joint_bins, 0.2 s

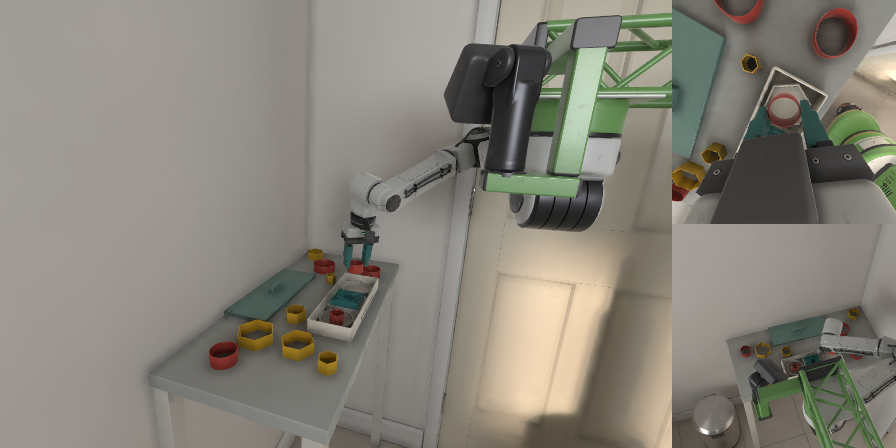R joints 82 103 -109 133 74 -70 107, 724 -225 94, 13 -17 -98, -80 -60 0, 46. Torso joints 353. Camera 509 640 434, 30 -92 -25, -95 -32 4

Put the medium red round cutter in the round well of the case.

113 128 130 140 129 120 159 115 127
